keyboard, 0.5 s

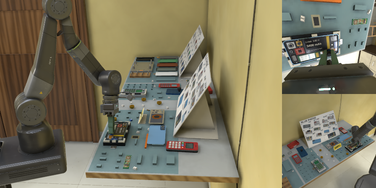R -158 669 1171, -3 94 -34, -10 -34 -94, 12. Base. Camera 712, -2 39 92, 100 4 0

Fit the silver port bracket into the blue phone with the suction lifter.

> d45 r26 i10 l1 x12
